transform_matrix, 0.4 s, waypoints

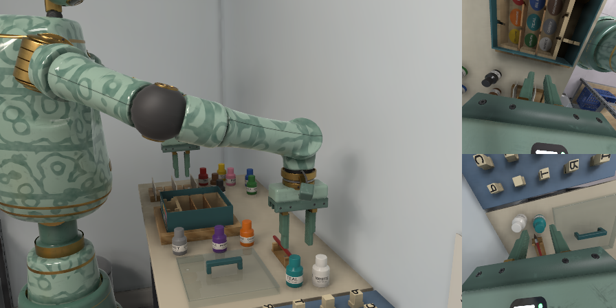R 517 -416 907, -1 0 -100, -100 0 1, 42. L 355 95 922, 1 -1 -100, -100 0 -1, 20. Base. Camera 181 -1192 1299, 24 94 -24, 97 -25 -2
right matrix: -0.002 -1.000 -0.007 0.517 -1.000 0.002 -0.004 -0.416 0.004 0.007 -1.000 0.907; gripper: 0.042
left matrix: -0.003 -1.000 0.008 0.355 -1.000 0.003 -0.012 0.095 0.012 -0.009 -1.000 0.922; gripper: 0.020
base: 0.000 0.000 0.000

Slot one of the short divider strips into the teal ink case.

right matrix: -0.002 -1.000 -0.007 0.517 -1.000 0.002 -0.005 -0.415 0.005 0.007 -1.000 0.907
left matrix: -0.002 -1.000 -0.001 0.281 -1.000 0.002 -0.006 0.244 0.006 0.001 -1.000 0.908
